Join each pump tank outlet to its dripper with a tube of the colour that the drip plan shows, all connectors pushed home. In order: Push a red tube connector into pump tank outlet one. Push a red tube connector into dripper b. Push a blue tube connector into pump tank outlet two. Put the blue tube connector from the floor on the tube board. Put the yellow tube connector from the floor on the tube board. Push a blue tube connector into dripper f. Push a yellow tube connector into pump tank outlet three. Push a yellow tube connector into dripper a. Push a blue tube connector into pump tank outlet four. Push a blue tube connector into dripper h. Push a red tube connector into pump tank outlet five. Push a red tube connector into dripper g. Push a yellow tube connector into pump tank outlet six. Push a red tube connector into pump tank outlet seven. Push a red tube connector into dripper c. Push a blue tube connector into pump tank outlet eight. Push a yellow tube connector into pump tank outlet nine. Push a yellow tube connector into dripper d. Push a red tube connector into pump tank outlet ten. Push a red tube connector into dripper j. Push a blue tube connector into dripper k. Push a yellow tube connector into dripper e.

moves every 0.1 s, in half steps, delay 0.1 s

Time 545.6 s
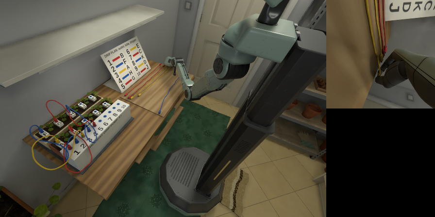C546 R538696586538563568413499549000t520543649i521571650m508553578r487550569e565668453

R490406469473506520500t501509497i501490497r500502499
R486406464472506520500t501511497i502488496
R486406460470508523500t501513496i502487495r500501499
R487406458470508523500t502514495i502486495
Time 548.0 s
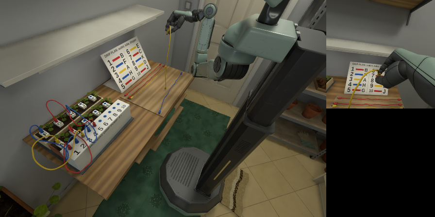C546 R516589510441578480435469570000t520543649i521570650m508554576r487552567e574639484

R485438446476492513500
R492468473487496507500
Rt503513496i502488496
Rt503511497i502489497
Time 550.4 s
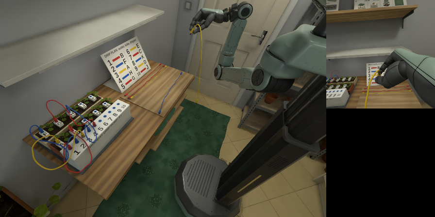C546 R549578481436570468435473571001t520542649i521571650m508554577r487551569e608634468

hold
hold
hold
hold
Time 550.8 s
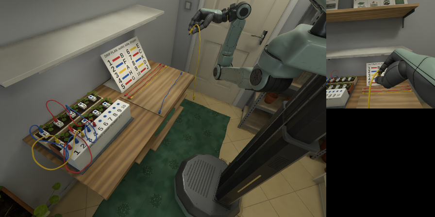C546 R549578481436570468435473571001t520542649i521571650m508554577r487551569e608634468

hold
hold
hold
hold
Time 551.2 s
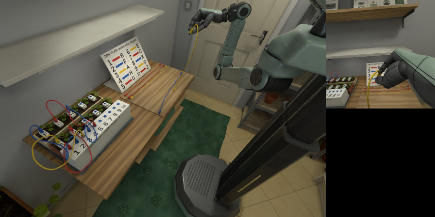C546 R548578482436570468435473571001t520542649i521571650m508554577r487551569e608634468

hold
hold
hold
R470498465500498502500
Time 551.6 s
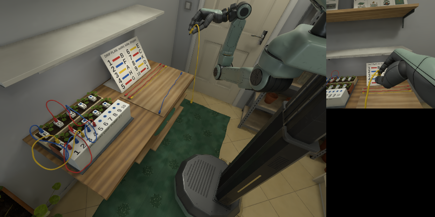C546 R548578482436570468435473571001t520542649i521571650m508554577r487551569e608634468

R438498429499498504500
R425498416499496506500m500500501
R427498415497492507500t501509498i501491498
R436498417495490505500t501510497i501490497m500500499r500501499
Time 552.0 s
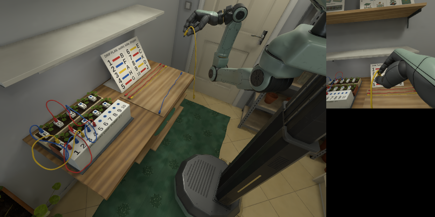C546 R535578467434567466434471569001t520542649i521571650m508554577r487551569e594637464

R440498419495490505500t501508498i501493498
R441498414493490508500
R442498410491488506500m500500501r500499500
R446498407491486506500
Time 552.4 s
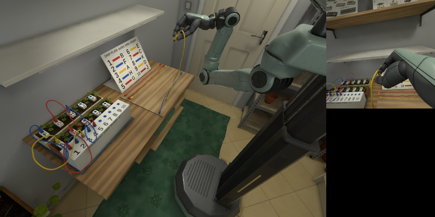C546 R522577448434562458430471566001t520542649i521571651m508554576r487552568e579640458

R452500408491486506500r500499501
R458500407491486504500i501492498
R462500404491484504500i501493498
R469500400488480502500
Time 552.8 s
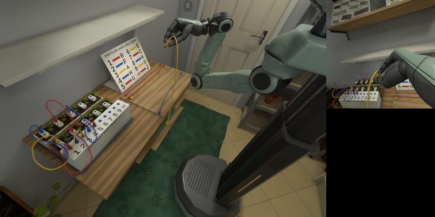C546 R511577426437557447424473560001t520542649i521571651m508554577r487551569e565642447

R477500399485476497500t502509497i501491497r500501499
R485500399485472495500t502511497i502490497m500500499
R489500400484470493500t502512496i502489496
R493500399486470493500t502513496i502487496r500500499
